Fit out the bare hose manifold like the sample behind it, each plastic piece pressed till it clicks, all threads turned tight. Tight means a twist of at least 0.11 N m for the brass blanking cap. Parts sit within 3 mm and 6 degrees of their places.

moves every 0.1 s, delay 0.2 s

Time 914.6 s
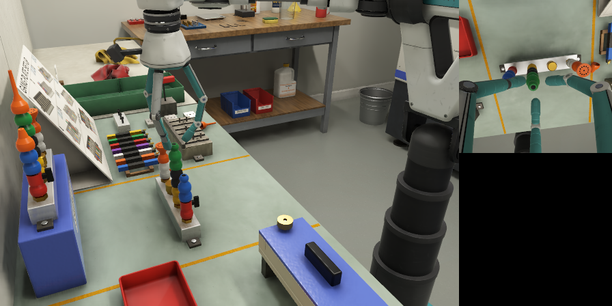C528 R472578419497600504529497595036t500476700i521512699m479512699e491519504

R482532569496541517500
R483540568495539517500
R484547564494537517500
R485553559493536516500
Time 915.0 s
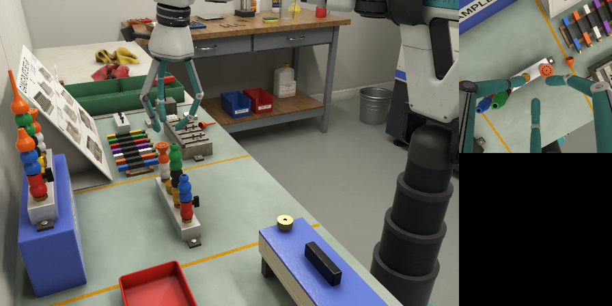C528 R466584440481598507567508574036t500476700i521512699m479512699e496521524

R488555550493532515500
R492553538493526512500
R495545525494519510500e514512521
R498535514496513507500e508508511
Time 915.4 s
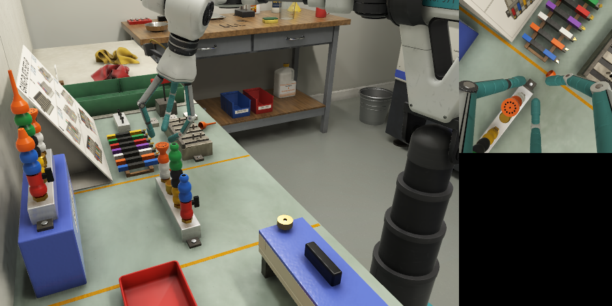C528 R460600458468594510586525544036t500476700i521512699m479512699e504527538

R500524506498508504500
R501514502499504502500
hold
hold
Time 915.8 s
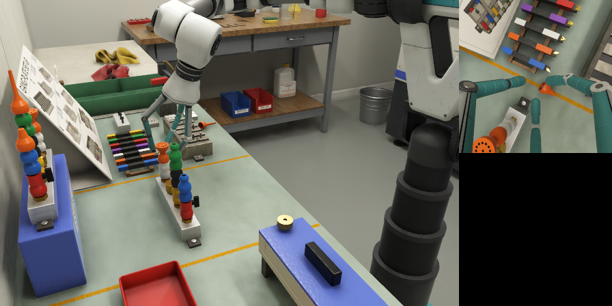C528 R459611463463592511590533530036t500476700i521512699m479512699e505529540

R502499500
hold
hold
hold
R502508499
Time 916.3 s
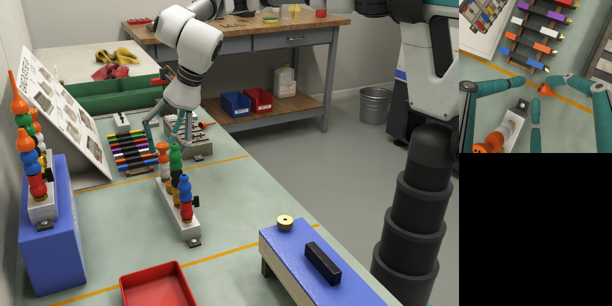C528 R459612463462592511590533529036t500476700i521512699m479512699e505529540

R502517500500501500500
R502524500
R501524500
R501519500
R501515499
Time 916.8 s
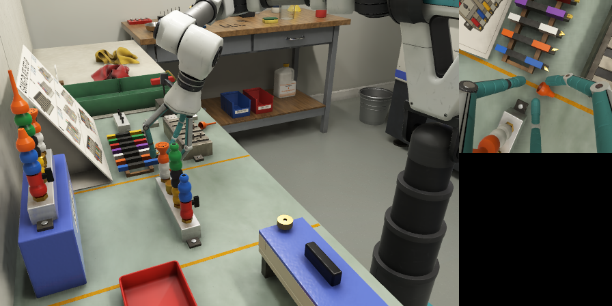C528 R459617463463592511590533528036t500476700i521512699m479512699e505532539

hold
R501504499
hold
hold
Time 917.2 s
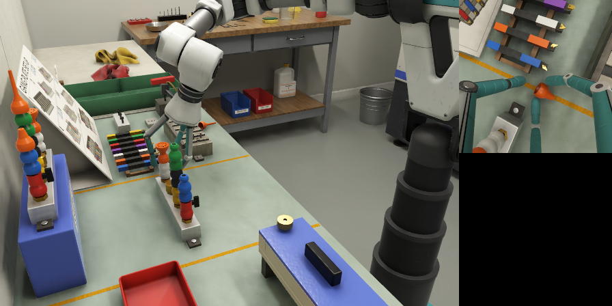C528 R459622463463592511590533528036t500476700i521512699m479512699e505533539

Rt500503500i499499501m501499501
Rt500505500i497498501m503498501
Rt500505500m504497500
R502499500t500504500i495497500m505497500
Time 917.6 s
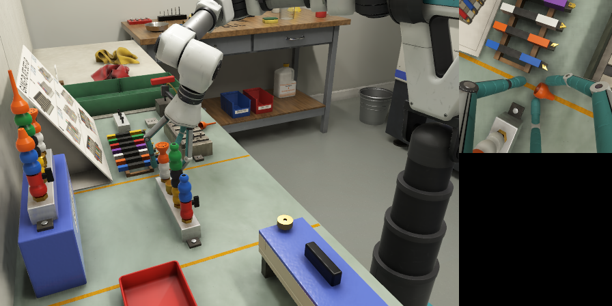C528 R458623463463592511590533528032t500479700i520512700m480512700e505533539

Rt500503499i496497498m505497498
hold
Rt500500501i497499500m502499500
Rt500499500i496500500m502500500
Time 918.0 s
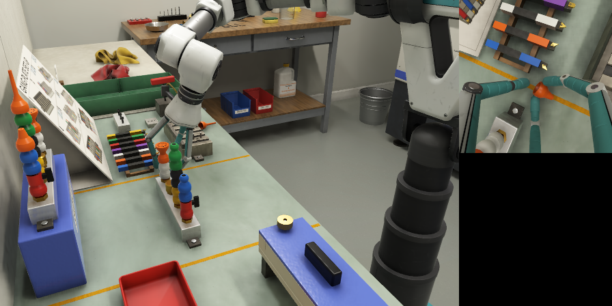C528 R459623463463592511590533528024t500483699i518509699m483508699e505533539

Rt500499500m503500500
Ri495500500
R502498499m504500499
R505497499498500500500i495499499m505500499
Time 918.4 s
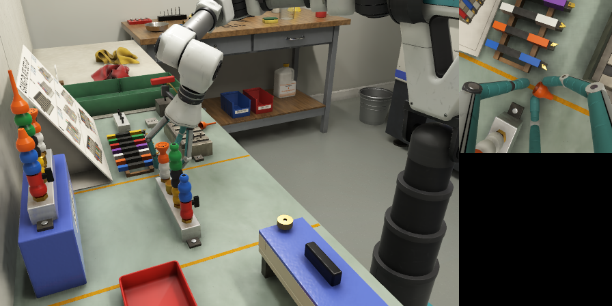C528 R459623463463592511590533528025t500482699i517509700m482509700e505533539

R510497498496500500500
R516497497493500499500i494499498m506500499
R521497497490500498500
R524497496488500497500i494499498m507499499
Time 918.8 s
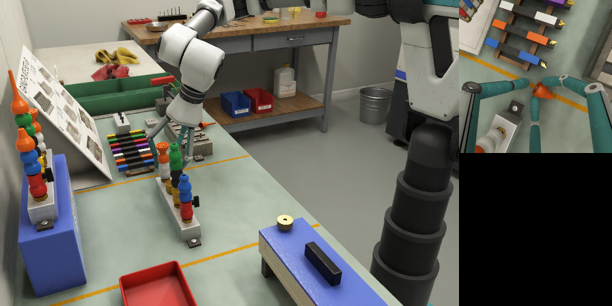C528 R461622462463592508590534527025t500482699i517509700m483509700e506533541

R525498496488500497500i494499498
R522499496489500497500i493499498
R518500497492500497500m508499498
R508501497496500494500
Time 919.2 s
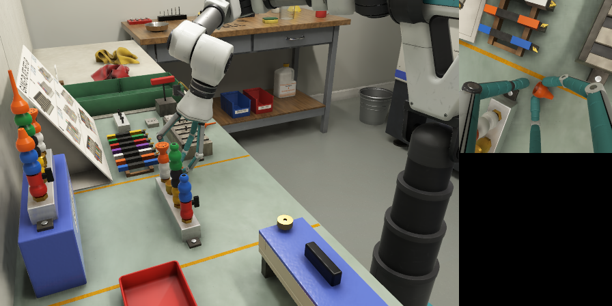C528 R468622461465594497591534523025t500482699i517509700m483509700e511532547

R499502497499500490500i492499498
R492502496502500487500m509498498
R489501496503500485500m509498497
R488501496503500485500i491499497
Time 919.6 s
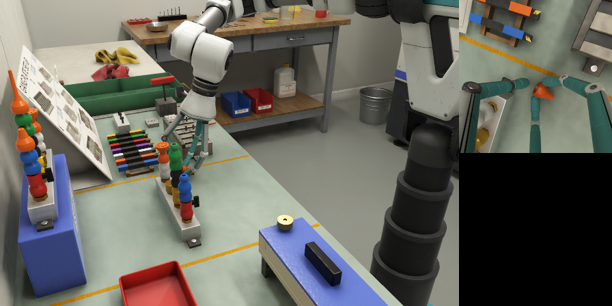C528 R469623460473596494594527522025t500482699i517509700m483509700e511532547

R487502496504500484500
R486502496504500484500i490498497m509499498
R487503495504500485500i490498498
R488504496503500489500i489498498e489502482
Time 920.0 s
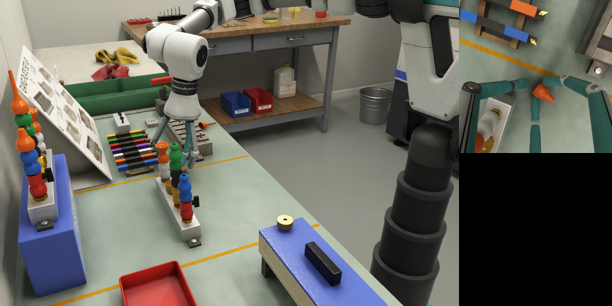C528 R466624459490599498597510522024t500482699i517509699m484509699e506534541

R491504496
R493503498i488498497
R495502498t500496500i491500497m506501498
R497501498t500493500i495502497m502502498
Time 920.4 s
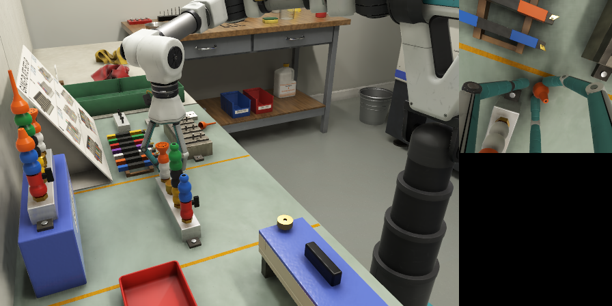C528 R463625458500600500597500523024t500482699i517509700m484509700e503534536

R498500499m502503498
Ri497502498m501502498
R501498500m501501499
R503495500t500499501i499501500
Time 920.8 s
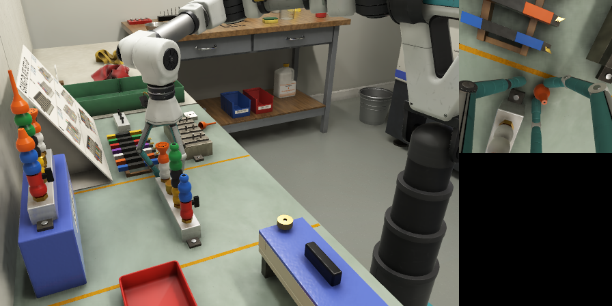C528 R462626458500600500597500523032t500476699i517512698m482513699e503534535

R505491501m501499500
R507487501i500500501m500499500
R509487502i501500501m500499501
R508490501
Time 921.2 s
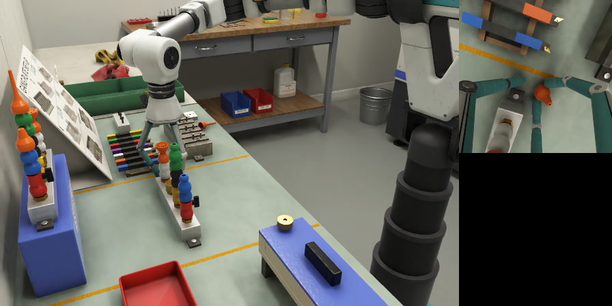C528 R463624458500600500597500523033t500475700i517513698m481513698e503534536

Ri502499500m499500501
Ri503499500m498500500
Rm498500500
hold
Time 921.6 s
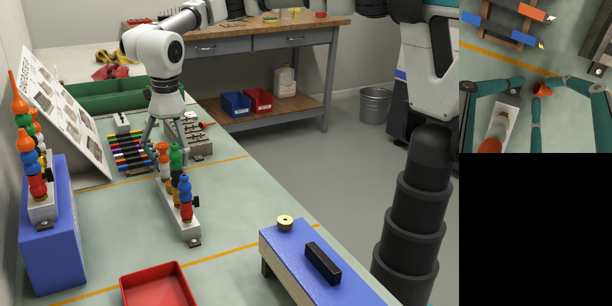C528 R464622458500600500597500523035t500475700i519512699m480512699e504533537

hold
hold
hold
hold
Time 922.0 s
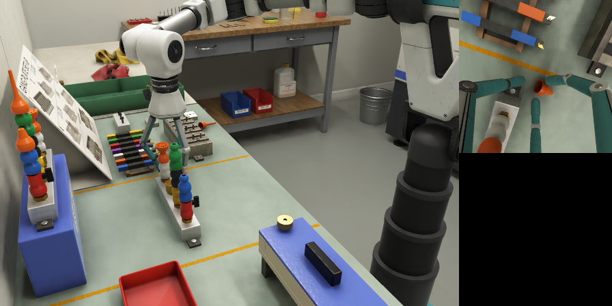C528 R464622458500600500597500523036t500475700i521512699m479512699e504533537

R503491500499502505500
R505483501498503512500
R507476502496506520500
R509473503495507525500
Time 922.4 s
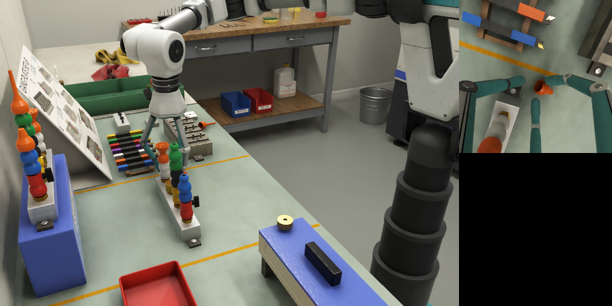C528 R464620458496600500598504521036t500475700i521512699m479512699e505532538

R509477502495507524500
R507484501496505519500
R505490500497503512500
hold
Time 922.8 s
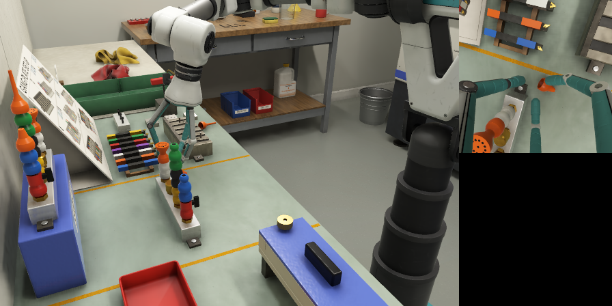C528 R465613459471596496595529514036t500475700i521512699m479512699e510530546

hold
hold
hold
R501509500500502500500
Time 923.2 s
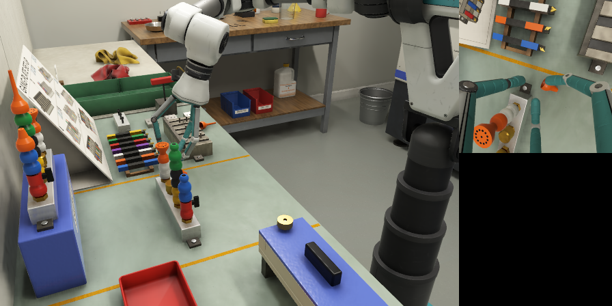C528 R465612459466594495593534512036t500475700i521512699m479512699e511529547

R502518500500503500500
R502525500
R502524499
R501520499
R502515499
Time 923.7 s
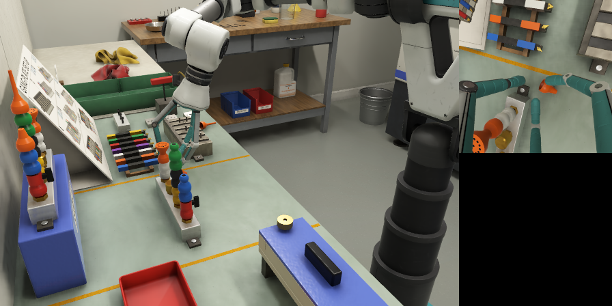C528 R465617459466594496594534510036t500475700i521512699m479512699e510531546

R501509499
hold
hold
hold
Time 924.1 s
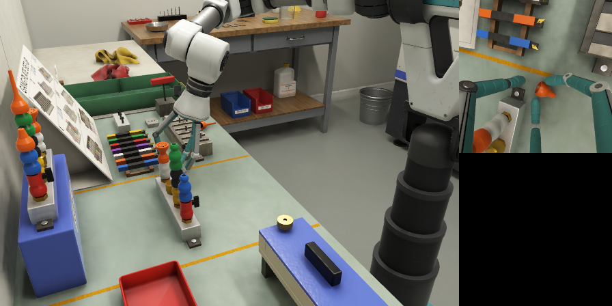C528 R465622459466594496594534510036t500475700i521512699m479512699e510532546

R502499500t500504499i498499500m502499500
Rt500506499i496498500m504498500
hold
Rt500504500i496498500m504498500
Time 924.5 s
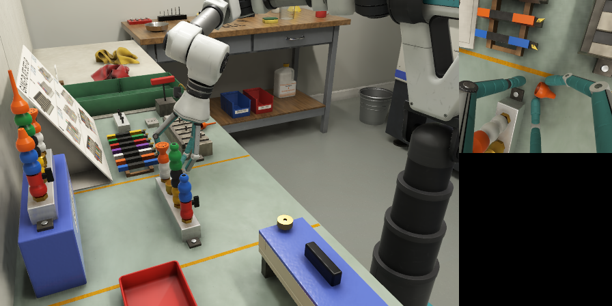C528 R465623459466594496594534510031t500479699i519511699m481511699e510533546

Rt500501500i497499499m503498499
hold
Rm502499499
hold
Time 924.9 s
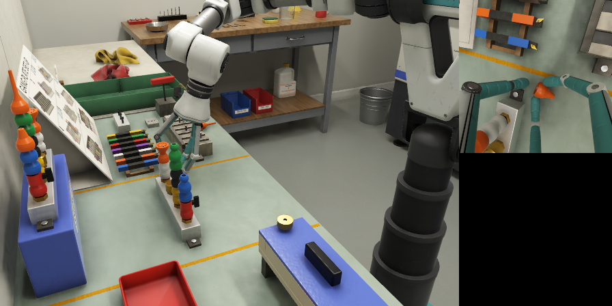C528 R465623459466594496594534510026t500482699i517510699m483509699e510533546

hold
hold
hold
hold
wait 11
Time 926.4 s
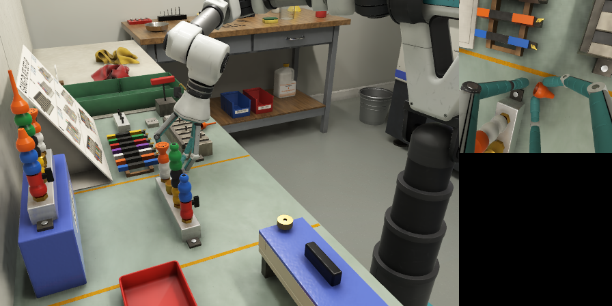C528 R465623459466594496594534510026t500481699i517510699m482509699e510533546

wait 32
R505498500
R509497500
R515497501
R520497502
R520499502
R517500501
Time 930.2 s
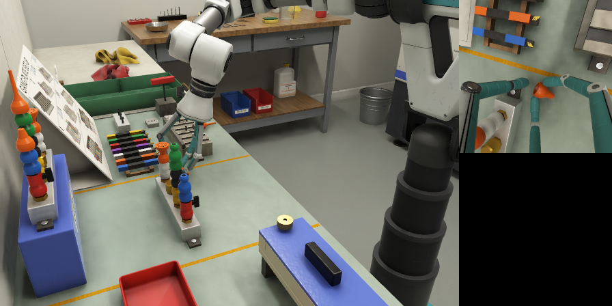C528 R468622460466594496594534510026t500481699i517510699m482509699e510532547

R508501500501500496500
R499502499502500491500
R492502499502500487500e493498490
R488501498502500485500
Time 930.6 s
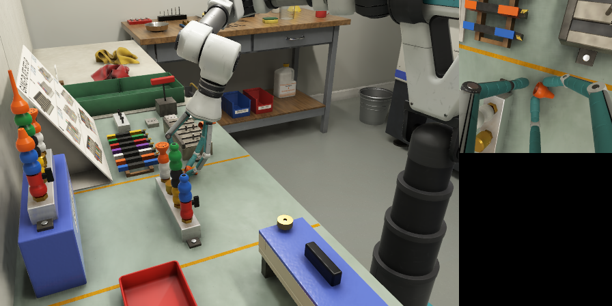C528 R472623460469595497595531510026t500481699i517510699m482509699e510533547

R487501498502500484500
R487501498502500484500
R486501498501500484500
R487501497501500485500
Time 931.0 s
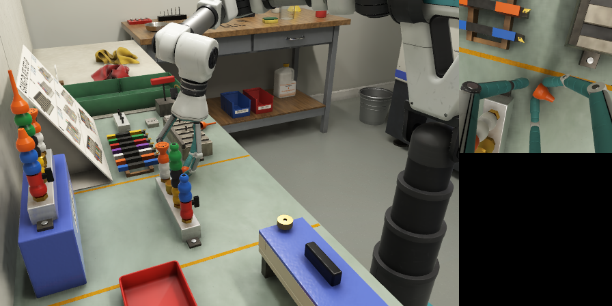C528 R469624460485599499598515510026t500481699i517510699m482509699e507532542

R489502498501500489500
R491503498
R493502498
R494501499
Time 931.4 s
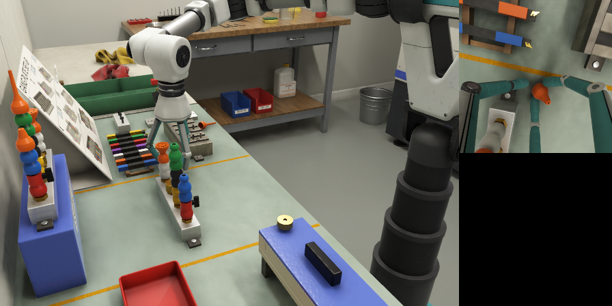C528 R466625459499600500599501510026t500481699i517509699m482509699e504534538

Rt500499500i499500500m501500500
R498500500500500500500t500496500i502502500m499502500
Rt500495501i504503501m497503501
hold
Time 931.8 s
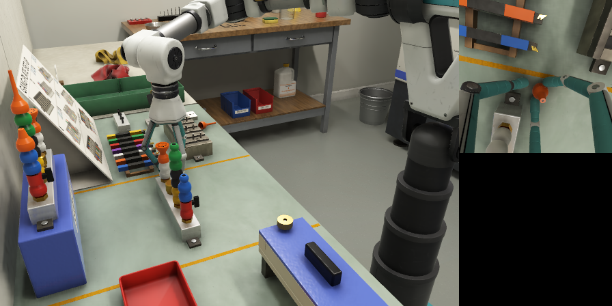C528 R464626459500600500599500510028t500480699i518510699m482510699e504534537

Rt500497501m497502501
R502499499t500497500i502501500m497502500
R503495499i502501500m497502500
R505491500i502501500
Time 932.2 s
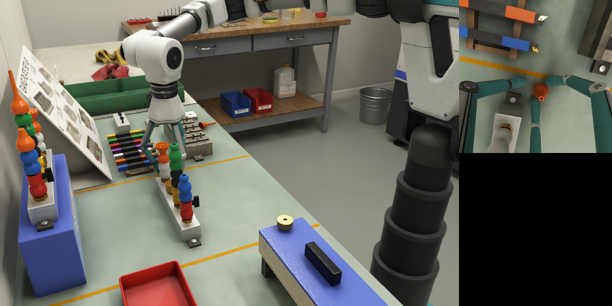C528 R464625459500600500599500510034t500477700i520512699m480512699e504534537

R507487500i501500500
R509487501t500501500i499500500m501499500
R508490500
hold
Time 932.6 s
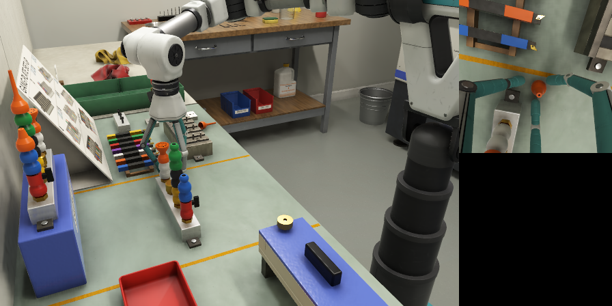C528 R465623459500600500599500511038t500475700i522513699m478513699e504533538

hold
R502498500
hold
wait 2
Rt500503500i498498500m502499500
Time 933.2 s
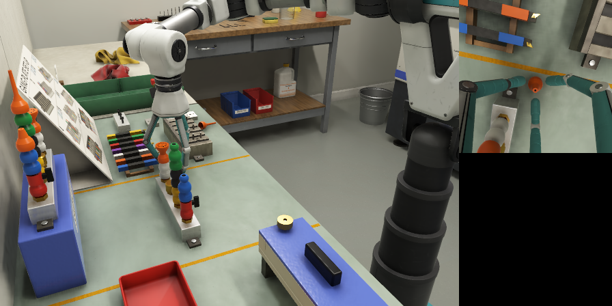C528 R466622459500600500599500510036t500476700i521513699m479512699e505533538

Rt500505500i496497500m504498500
Rt500505500m504498500
Rt500505500i496498500m504498500
Rt500505500i496498500m504498500
Rt500505500i496498500m504498500
Rt500505500i496498500m504498500
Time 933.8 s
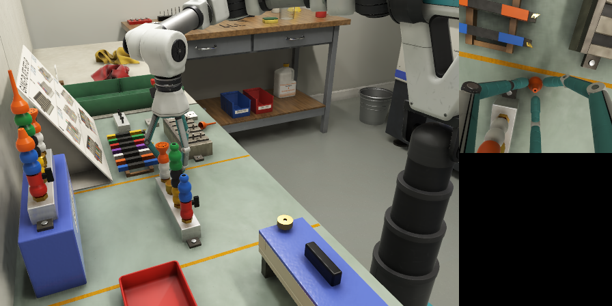C528 R466622459500600500599500510024t500482700i516509699m483510699e505533538

Rt500505500i496498500m504498500
Rt500505500i496498500m504498500
Rt500505500i496497500m504498500
Rt500501500i500499500m504497500
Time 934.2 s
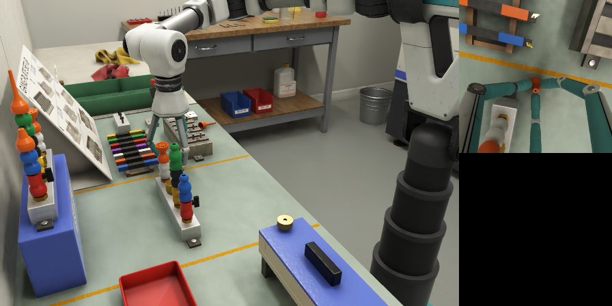C528 R466622459500600500599500510013t500489700i511507699m488507699e505533538

Rt500503498i496497498m504497498
Rt500509496i489494495m510494495
Rt500513495i484491493m514492493
R501497500t500510497i488493496m511494496
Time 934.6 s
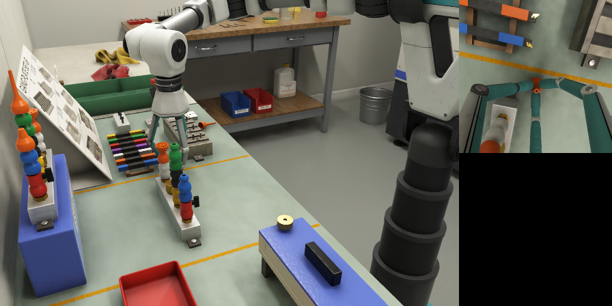C528 R466622459500600500599500510010t500490699i511506699m490506699e505533538

R502488499t500509497i488493496
R502475499m510493496
R502457497t500508497i488493495
R503442495
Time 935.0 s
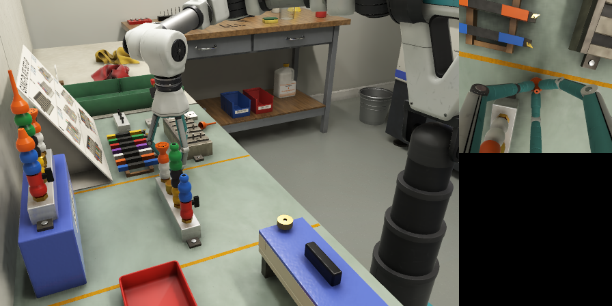C528 R466620459500600500599500510008t500492699i510506699m491506699e505532538

R504433491
R505429487t500509497m512493495
R506430481e491479486
R508431475
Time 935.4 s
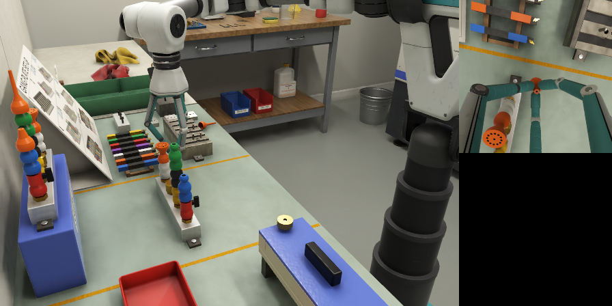C528 R466604458500600500599500510008t500492699i509506699m490506699e504528538

R509435468
R511439461
R513445454
R514452447
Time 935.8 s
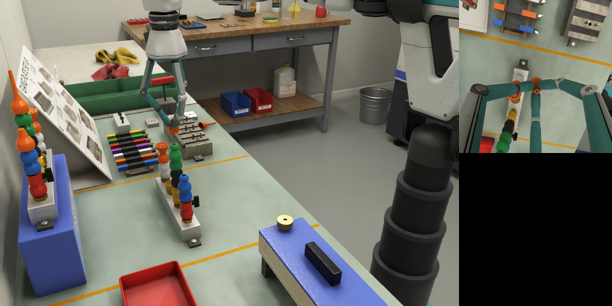C528 R468583450500600500599500510008t500492699i509506699m491506699e500521531

R516463441
R517473436
R518487433e486490443
R519500432
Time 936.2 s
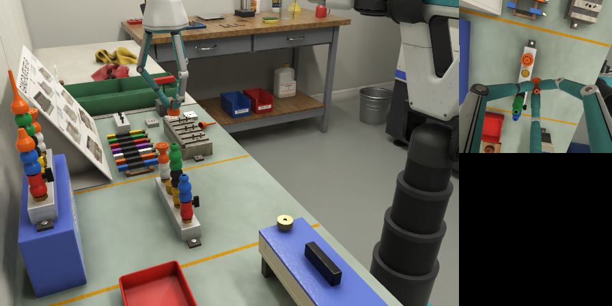C528 R472569434500600500599500511008t500492699i509506699m491506699e494516515

R518517436
R516531443
R512539458
R508540472
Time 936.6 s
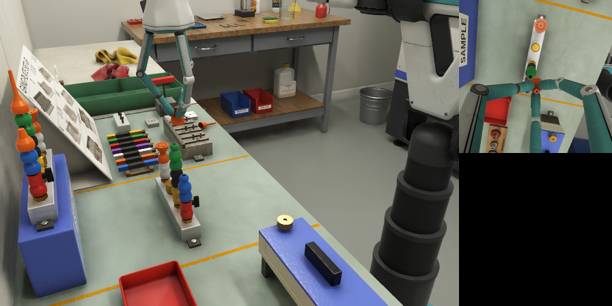C528 R477570413500600501599500510008t500492699i509506699m491506699e490516497

R505534486
R503525493
R503515497
hold
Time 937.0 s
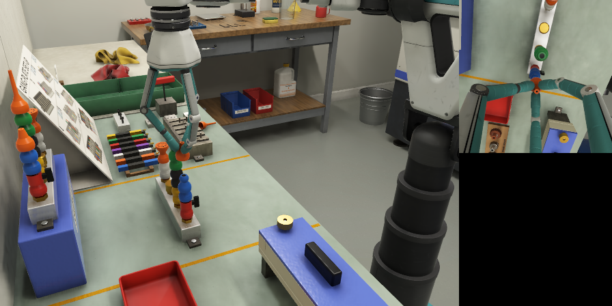C528 R479582405500600501599500510008t500492699i509506699m491506699e490521492

hold
R502500500
hold
hold
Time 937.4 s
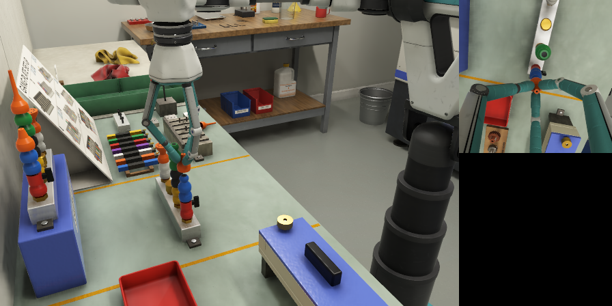C528 R479585404500600500599500510008t500492699i509506699m491506699e490522492

R501506500t500508497i488492494
R500512500
R500516500
R500515500
R501513499t500509497i487492495m513494495
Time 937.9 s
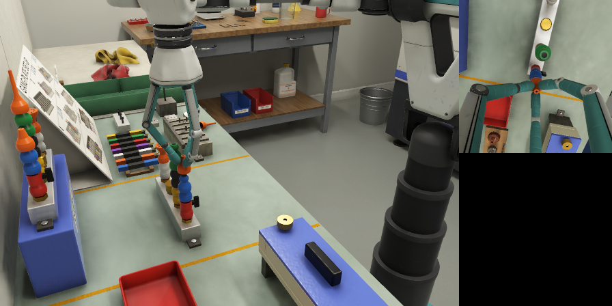C528 R479587404500600500599500510008t500491699i509506699m491506699e490523492

R502512499m513493495
R502512500t500510497
R502512500i485491494m514492494
R501514500t500512496i483491493m516491493
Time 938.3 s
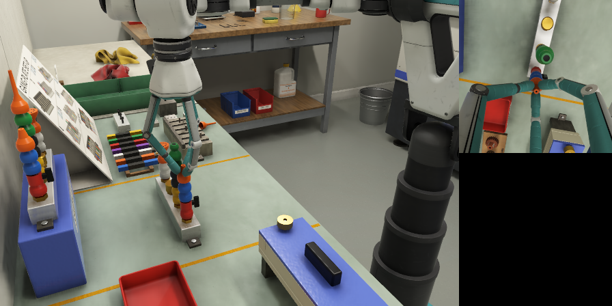C528 R478591404500600500599500510008t500491699i510506699m491506699e490525492

R501515500t500513495
R501515500m516491494
hold
hold
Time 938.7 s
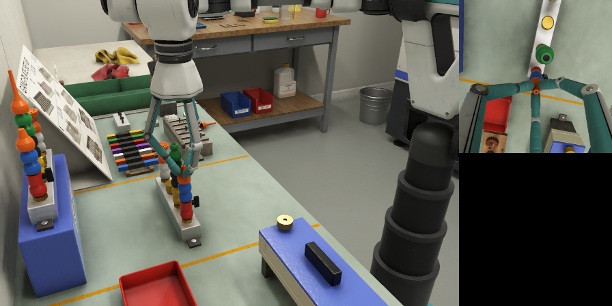C528 R479591404500600499599501510008t500491699i510506698m491506698e490525492

R501508500
R501503500
R501498500
R501495500
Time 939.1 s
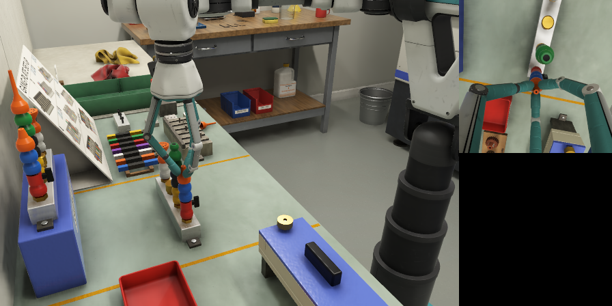C528 R479591404500600499599500510008t500491698i510506698m491506698e490525492

R502494500
R502495500
hold
hold
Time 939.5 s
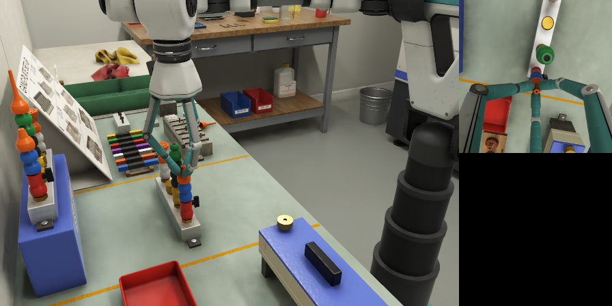C528 R478591404500600500599500510007t500492698i509506698m491506699e490525492

Rt500509497i488492495m512492495
Rt500503499i496497498m504497498
Rt500499500i501500500m499500500
Rt500499500i501501500m499501500
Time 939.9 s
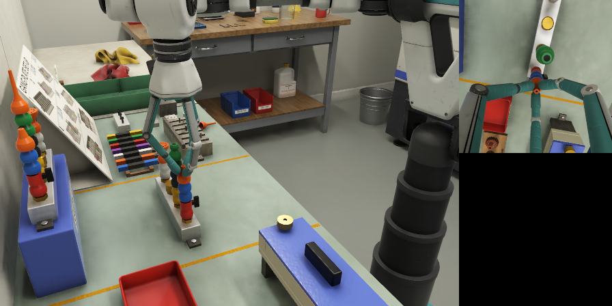C528 R478591404500600500599500510008t500491699i510506699m491506699e490525492

Rt500498500i501501500m498501500
Rt500497500i502501500m498501500
Rt500493500i505503500m495503500
Rt500491500i507504500m494504500
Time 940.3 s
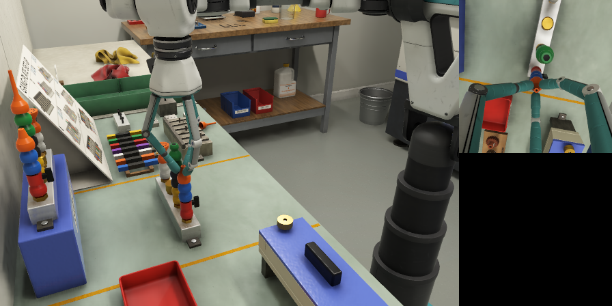C528 R478590404500600500599500510013t500489699i511507699m489507699e490524492

Rt500492500m494503500
Rt500496501i503501501
R502497500t500496501i503501501m497501501
R502486500t500496500i503501500m497502500
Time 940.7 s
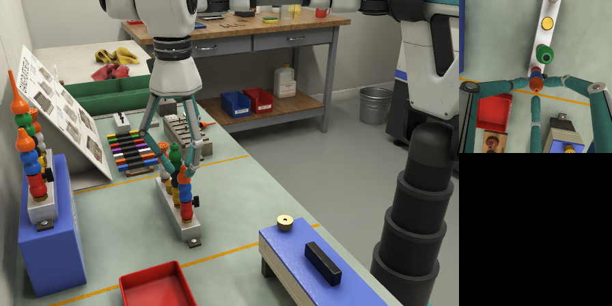C528 R478590404500600500599500510029t500479699i518511699m482511699e490524492

R502473501t500497500
R502458508498497502500
R502452519496494504500
R502464541493490507500
